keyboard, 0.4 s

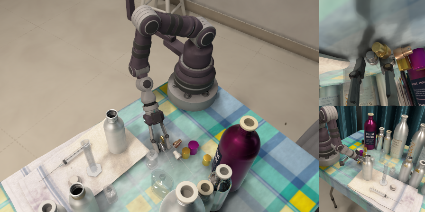R 16 718 445, 27 76 -59, 91 0 41, 24. Camera 737, 1 77 64, 100 -1 0

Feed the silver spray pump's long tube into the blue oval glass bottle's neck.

> d1 x15
